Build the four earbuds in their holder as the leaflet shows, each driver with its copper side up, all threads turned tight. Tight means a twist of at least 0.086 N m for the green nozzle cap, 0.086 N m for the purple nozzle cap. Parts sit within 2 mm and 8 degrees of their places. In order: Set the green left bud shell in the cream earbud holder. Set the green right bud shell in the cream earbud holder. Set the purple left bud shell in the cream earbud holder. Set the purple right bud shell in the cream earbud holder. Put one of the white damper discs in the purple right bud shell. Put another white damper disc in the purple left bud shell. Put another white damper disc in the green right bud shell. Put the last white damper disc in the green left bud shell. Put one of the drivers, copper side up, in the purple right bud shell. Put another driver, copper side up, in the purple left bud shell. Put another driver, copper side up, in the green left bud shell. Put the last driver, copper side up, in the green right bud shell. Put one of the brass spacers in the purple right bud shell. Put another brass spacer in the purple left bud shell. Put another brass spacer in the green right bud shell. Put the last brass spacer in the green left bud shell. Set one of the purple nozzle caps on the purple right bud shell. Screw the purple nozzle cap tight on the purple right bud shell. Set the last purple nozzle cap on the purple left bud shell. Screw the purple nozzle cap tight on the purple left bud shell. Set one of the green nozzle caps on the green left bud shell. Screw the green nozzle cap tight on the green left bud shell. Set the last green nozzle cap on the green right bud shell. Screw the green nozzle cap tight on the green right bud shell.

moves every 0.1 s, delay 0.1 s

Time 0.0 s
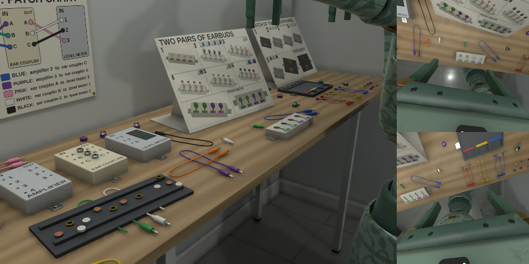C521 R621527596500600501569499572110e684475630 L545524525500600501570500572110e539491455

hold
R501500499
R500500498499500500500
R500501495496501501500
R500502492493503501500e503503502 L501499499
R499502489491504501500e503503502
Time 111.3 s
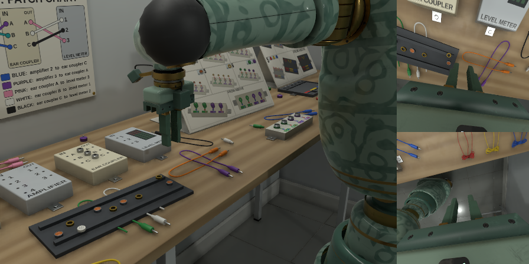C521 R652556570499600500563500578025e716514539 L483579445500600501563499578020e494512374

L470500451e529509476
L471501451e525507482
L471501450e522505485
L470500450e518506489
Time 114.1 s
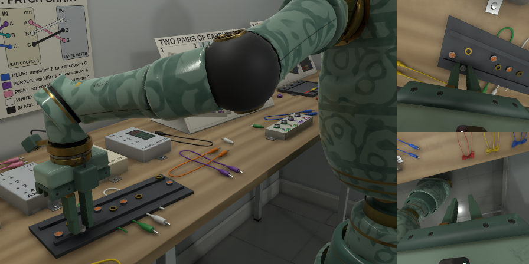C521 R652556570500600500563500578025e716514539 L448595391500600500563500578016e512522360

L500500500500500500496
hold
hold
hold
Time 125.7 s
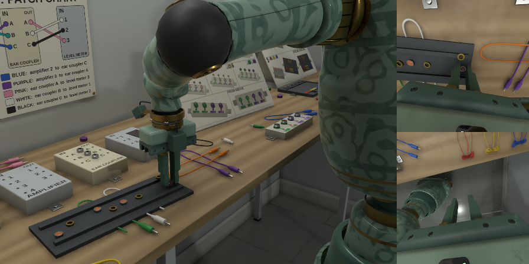C521 R652556570500600500563500578025e716514539 L484597435500600500581500559014e498514370

L500473502500499500500
L502464508500498500500
L504463516500498500500e494499505
L508473531499498500500e479499521
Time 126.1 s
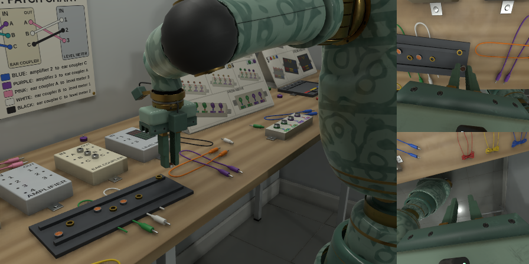C521 R652556570500600500563500578025e716514539 L485585438500600500580500560014e500513368

L513485544500497500500
L521494548500497500500
L530498546500497499500
L534499543
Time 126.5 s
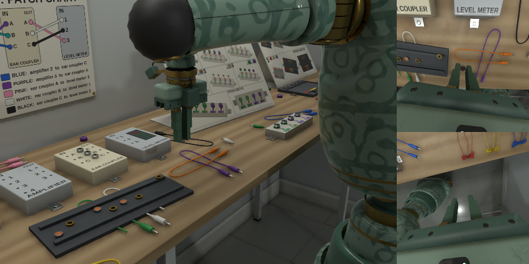C521 R651556570500600500563500578025e716514539 L492580456500600500578501563014e488511382

L536500541501498500500
L537500541501497500500
L537499541501497500500
L538499540501497500500e490493567
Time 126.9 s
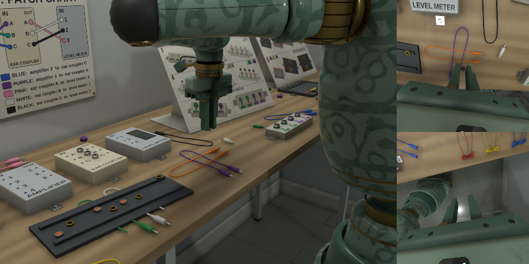C521 R651556570500600500563500578025e716514539 L508580473500600500575501566014e477510407

L539500539501497499500
L539499538501497499500
L539499538501498500500
L540499538501498500500
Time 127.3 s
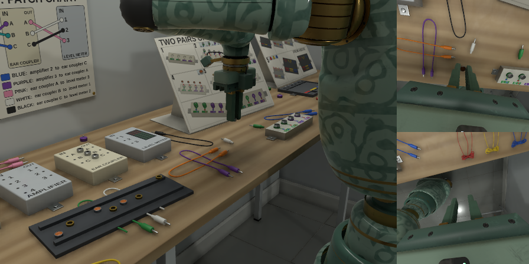C521 R652556570500600500563500578025e716514539 L525579490500600500572501569014e475507437

L540500539501497499500
L539500539501497499500
L539499538501498500500
L540499538501498500500
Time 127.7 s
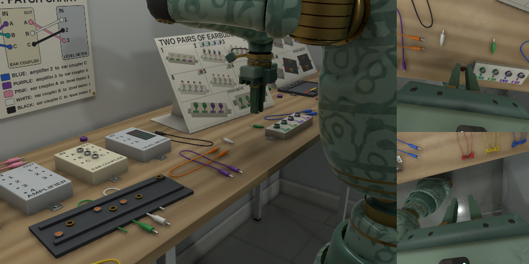C521 R652556570500600500563500578025e716514539 L543580506500600499569501572014e484506463

L540499538501497499500
L539499538501497499500e535505538
L539500538501497500500
L539502538501498500500
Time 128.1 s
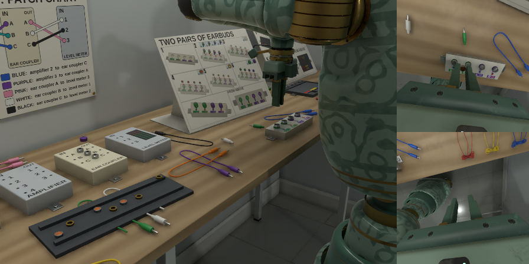C521 R652556570500600500563500578025e716514539 L560580522500600499566501575014e499506483

L538505537501498499500
L532510532501497499500
L524516525
L514520515
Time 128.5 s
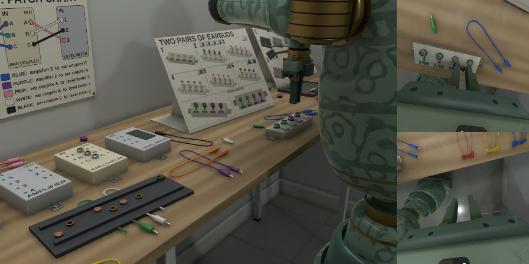C521 R652556570500600500563500578025e716514539 L576583537500600499563501577014e517509496

L506520507
L500513502
hold
hold
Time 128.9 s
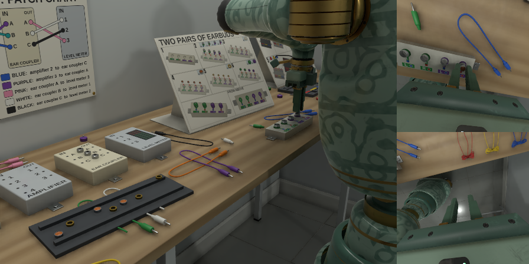C521 R652556570500600500563500578025e716514539 L578590540500600499563500577014e523515498

hold
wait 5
L501501499
L501502499
L500503499
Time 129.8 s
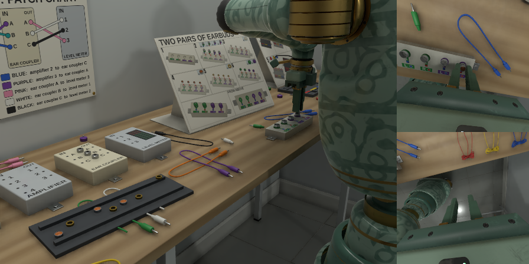C521 R652556570500600500563500578025e716514539 L578590540500600500563500577014e522515498

L500503500
L500502500
hold
hold
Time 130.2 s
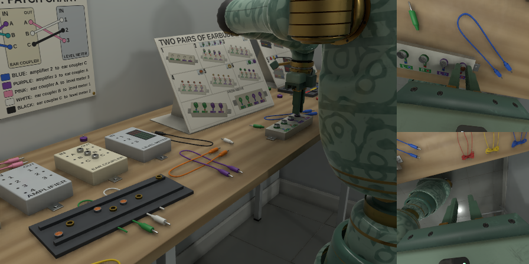C521 R652556570500600500563500578025e716514539 L578591540500600500563500577014e523516498

hold
hold
L500500499500500500503
hold
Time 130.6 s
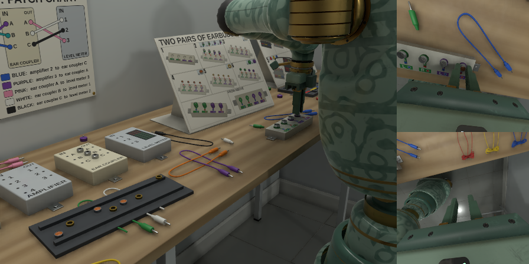C521 R652556570500600500563500578025e716514539 L578591540500600500563500577014e523516498

L500499499500500500504
L500499500
hold
hold
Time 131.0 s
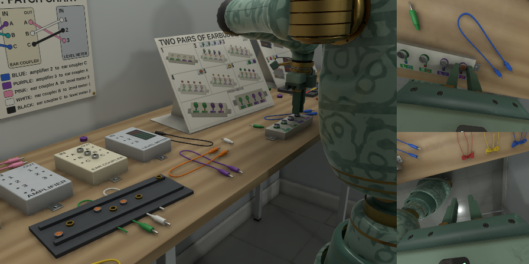C521 R652556570500600500563500578025e716514539 L578591540500600500563500577019e523516498

hold
L499487498500501500500
L496476495500502500503
L485474487500504500500
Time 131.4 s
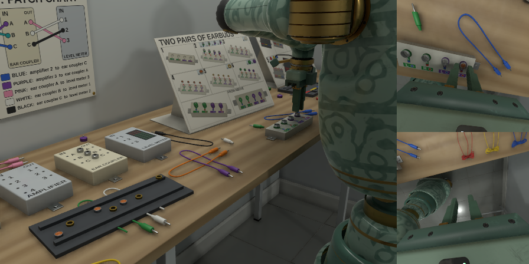C521 R652556570499600500563500578025e716514539 L578586539500600500565500576022e521512497

L474478477500505500500
L465485470500506500500e460491476
L460492465499507500500
L459497464499507500500
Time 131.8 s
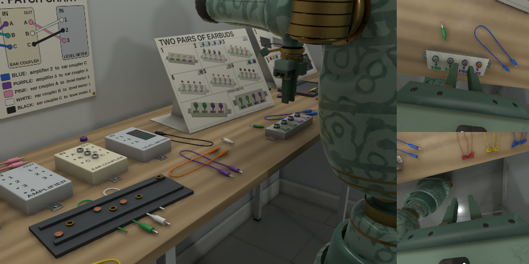C521 R652556570499600500563500578025e716514539 L566580529501600501570499571022e509508491

L459500463499507500500
L459501463499506500500
L459500463499506500500
L460500462499507501500
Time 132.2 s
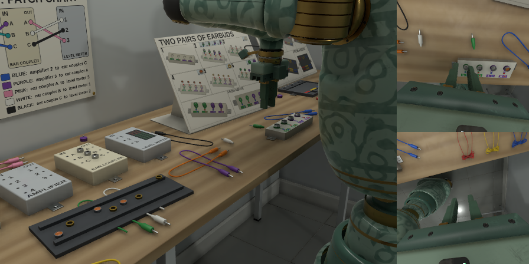C521 R652556570499600500563500578025e716514539 L548579513501600501577499564022e492507475

L460501461499507501500e473505449
L461501461499507500500
L461500460499507500500
L462500459499507501500
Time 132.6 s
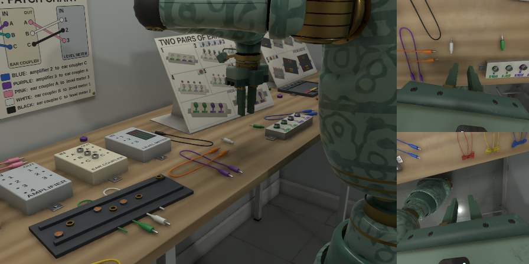C521 R652556570499600500563500578025e716514539 L530579497501600501583499555022e479508452

L463500459499507501500
L463500459499507500500
L463501458499506500500
L464501457499506500500
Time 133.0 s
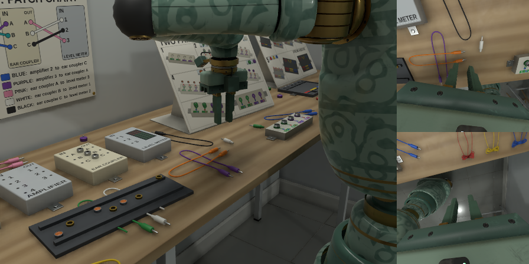C521 R652556570499600500563500578025e716514539 L514579480501600501589499546022e474509424

L465500456499507501500
L466500456499507501500
L466500456499507500500
L466501456499507500500
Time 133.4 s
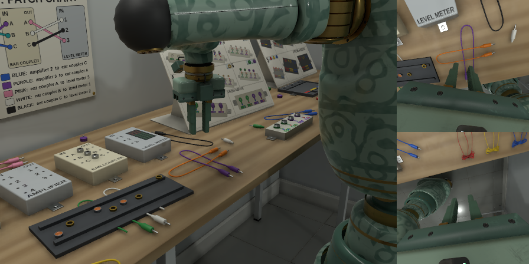C521 R652556570499600500563500578025e716514539 L499579462500600501593499537022e481511395

L467501455499507500500
L467500455499507500500e531503460
L467500455499506501500e530505467
L467501455499506501500e530505470
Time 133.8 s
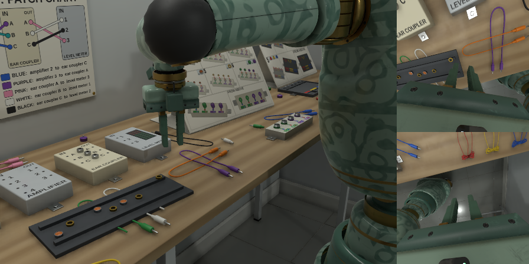C521 R652556570500600500563500578025e716514539 L484579443501600500596499527022e494511374

L467501455500507500500e526505478
L468505455499507500500e522503482
L469511458499506500500e516504488
L475519466499506501500e510506493
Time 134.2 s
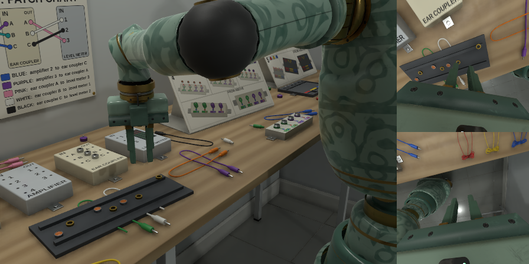C521 R652556570499600500563500578025e716514539 L469581424501600500599499517022e505513364

L483524475500505501500e505506497
L491525486500503501500e499503501
L497523494e497503502
L499513499499501501500e497504503
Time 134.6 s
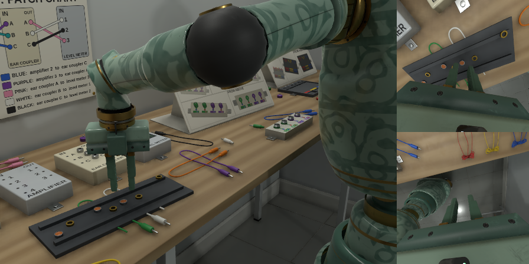C521 R652556570499600500563500578025e716514539 L463591416500600500599500511022e508515362

Le499502501
L500500500500500500500
hold
hold
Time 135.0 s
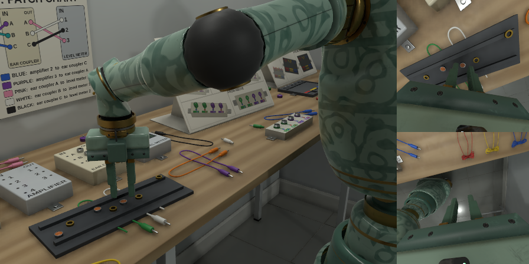C521 R652556570500600500563500578025e716514539 L463593416500600500599500510022e507516363

hold
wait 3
L500503500500500500497
L500507500
L500508500
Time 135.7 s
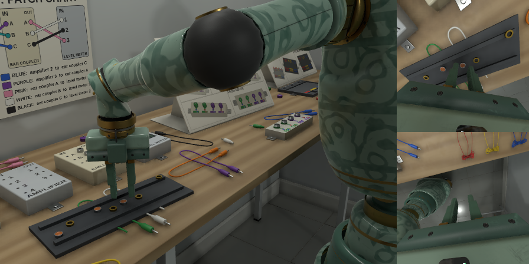C521 R652556570500600500563500578025e716514539 L463594416500600500599500510019e507516363

L500507500
L500504500
hold
hold
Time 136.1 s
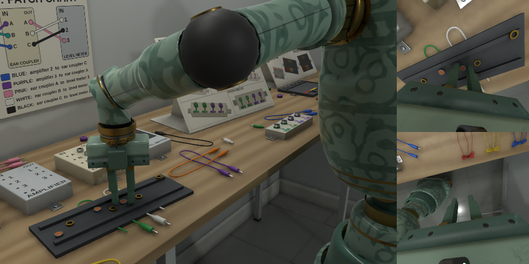C521 R652556570500600500563500578025e716514539 L462597416500600500599500510019e506516363

L500499500500500500497
L500499500500500500496
hold
hold
L500500500500500500497
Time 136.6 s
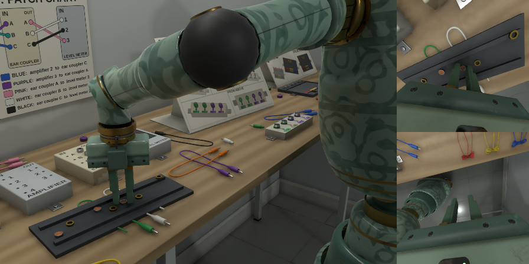C521 R652556570500600500563500578025e716514539 L462597416500600500599500510015e506516363

L500500500500500500496
hold
hold
L500487500500499500500
L502474501500498500496
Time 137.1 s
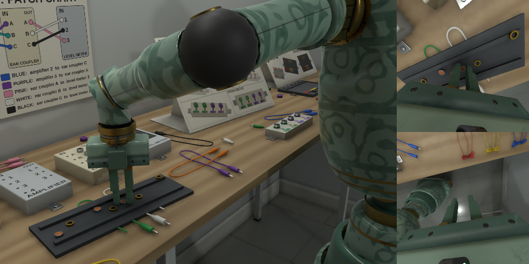C521 R652556570500600500563500578025e716514539 L462596416500600500599500511013e506516364

L508467509500497500509e505497496
L514466519500496500500e501498500
L522474530500496500500
L529484539500496499500
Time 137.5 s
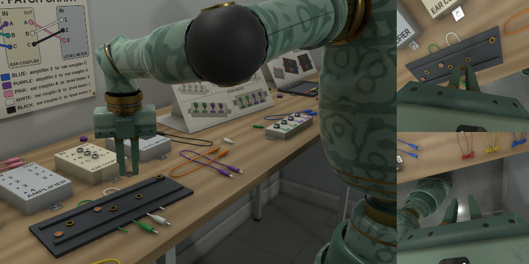C521 R652556570500600500563500578025e716514539 L467582421499600500599501516013e508515362

L533492543500495499500
L534497544500495500500
L534499544500495500500
L534500545501495499500
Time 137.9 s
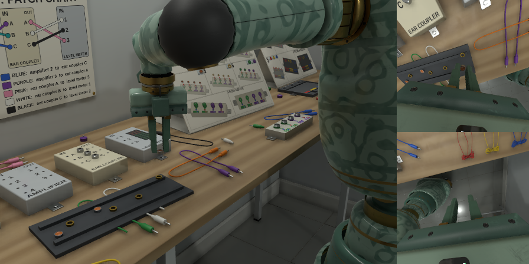C521 R652556570500600500563500578025e716514539 L481579440499600499597501523014e499512369

L534500545501495499500
L534500544501495500500
L534500544501495500500e470499551
L535500544501496500500e473497559
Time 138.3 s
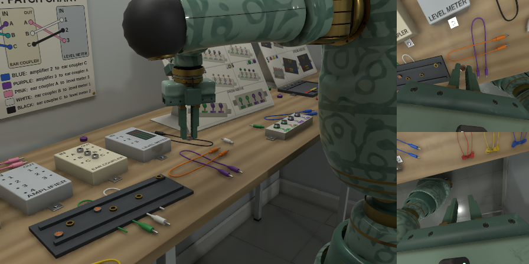C521 R651556570500600500563500578025e716514539 L496580459500600500595500530014e485511386

L535499543501496500500e478496564
L536499543500495499500
L536499543501495499500
L537500542501495500500
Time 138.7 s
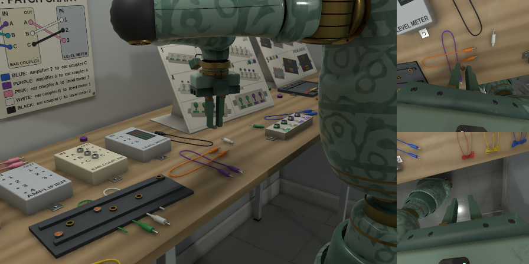C521 R651556570500600500563500578025e716514539 L514579480500600499593500537014e475510421

L538500541501495500500
L538499541501495500500
L539499540501495500500
L540500539501495499500
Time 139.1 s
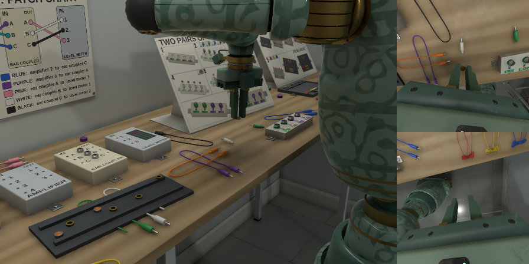C521 R652556570500600500563500578025e716514539 L528579495499600499590501544014e476509443

L540500539501495499500
L541499538501495500500
L542499537501495500500
L543500536501495500500
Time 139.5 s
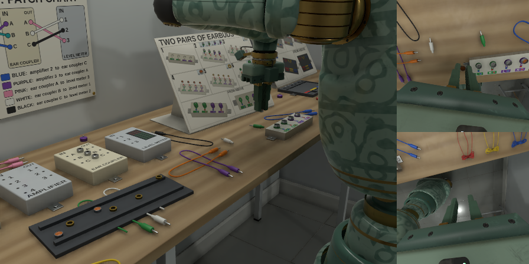C521 R651556570500600500563500578025e716514539 L547580511499600499586501550014e487508468

L543501535501496499500
L541504534501496499500
L536510530501496500500
L529515524501496500500
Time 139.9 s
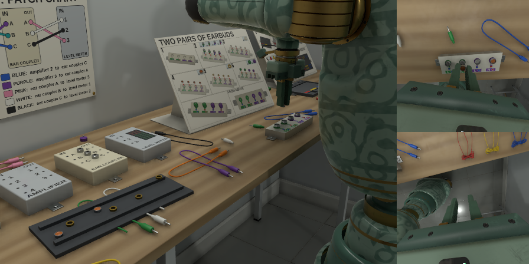C521 R652556570500600500563500578025e716514539 L565581525500600499583501556014e504508487

L517519514
L507520506e507519504
L501513502501499500500
hold
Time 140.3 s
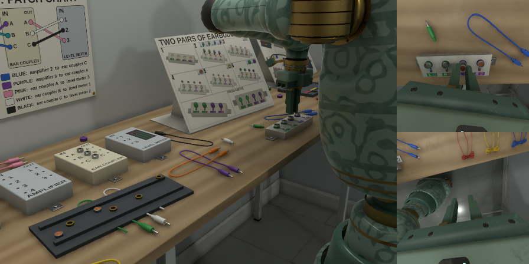C521 R652556570500600500563500578025e716514539 L572589531500600499581500558014e513514493

L500500500501500500500
L500500499
hold
hold
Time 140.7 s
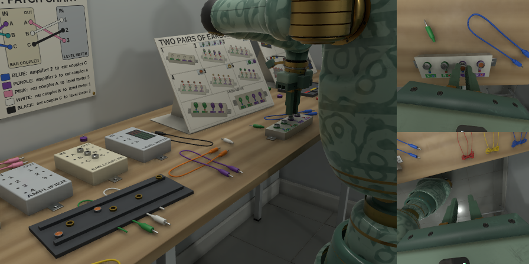C521 R652556570500600500563500578025e716514539 L571590531500600500581500559014e513515493

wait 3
L500500500
L500501500
L500503500
L500503500
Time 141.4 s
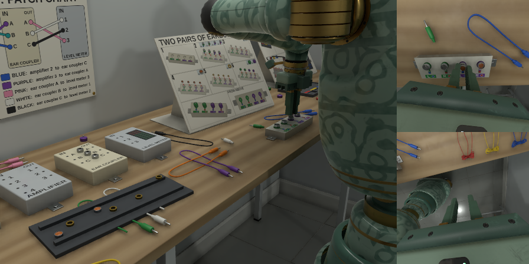C521 R652556570500600500563500578025e716514539 L571590531500600500581500559014e513516493

L500503499
L500503499
hold
hold
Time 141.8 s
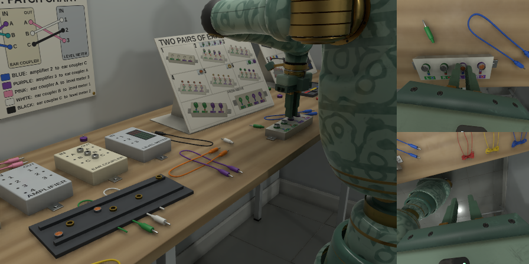C521 R652556570500600500563500578025e716514539 L571591531500600500581500559014e513517493

hold
hold
hold
L500499500500500500510
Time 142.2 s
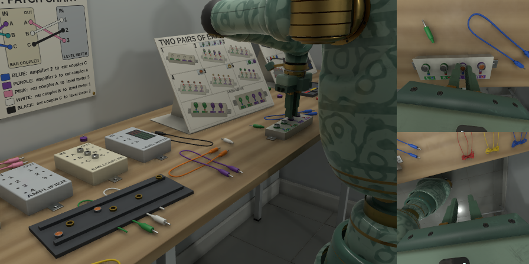C521 R652556570500600500563500578025e716514539 L571591531500600500581500559014e513517493

hold
hold
L500500499
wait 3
L500500500500500500496
hold
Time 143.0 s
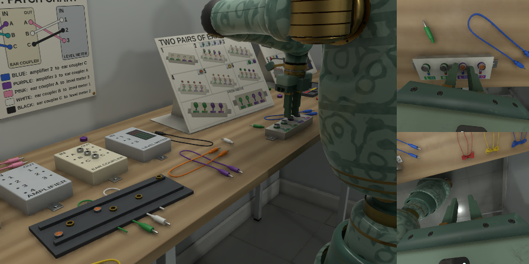C521 R652556570500600500563500578025e716514539 L571591531500600500581500559024e513517493

hold
hold
hold
L499487498
L496475496500500500503
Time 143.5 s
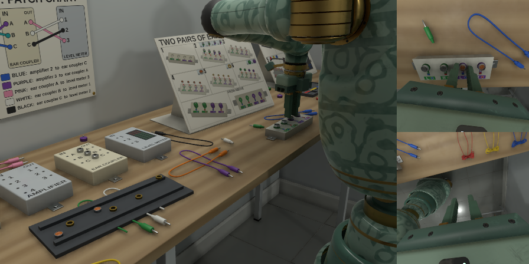C521 R652556570500600500563500578025e716514539 L571589531500600500581500559020e512515493

L485473487
L473478477500499500500
L464486470
L460493466
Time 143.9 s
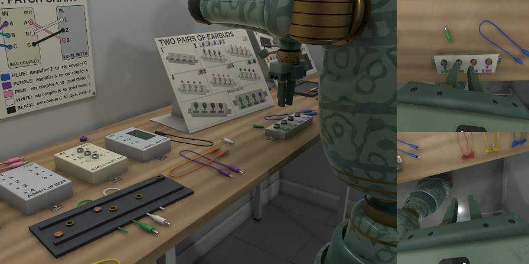C521 R652556570499600500563500578025e716514539 L563581524500600501581499559023e505508488

L459497465499499500500e463498460
L459499464e465501456
L459500463e468501453
L460500462499499500500
